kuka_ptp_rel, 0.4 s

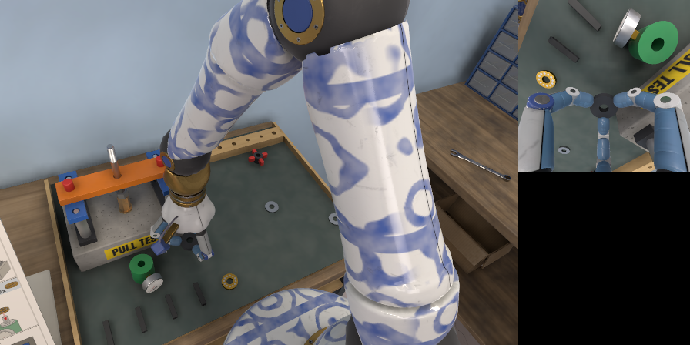R joints -13 27 5 126 -4 26 11, 407 107 833, 0 0 -100, 98 18 0, 32, tips 0 -24 132, 20 12 131, -21 11 131. Torso joints 516. Base. Camera 42 229 1453, 56 -40 -73, -47 -88 11

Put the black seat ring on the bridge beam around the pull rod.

PTP_REL {A1 0.50, A2 -9.91, A3 1.48, A4 -6.06, A5 1.89, A6 15.95, A7 -0.84}
GRIP(16.7)
